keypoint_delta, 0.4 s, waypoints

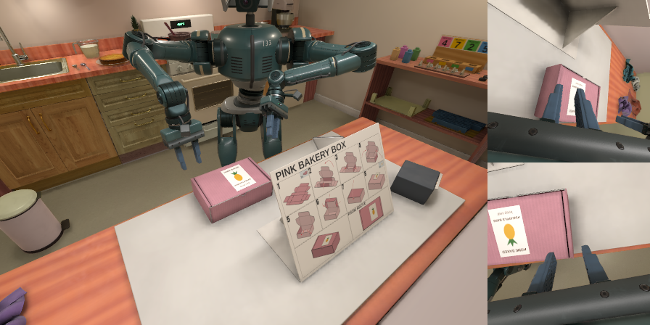R -169 442 571, 12 98 -14, -79 1 -61, 40. L 94 425 706, -11 63 -77, -67 -62 -41, 20. Base. Camera 1426, -1 61 79, 100 1 0

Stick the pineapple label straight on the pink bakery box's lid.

done
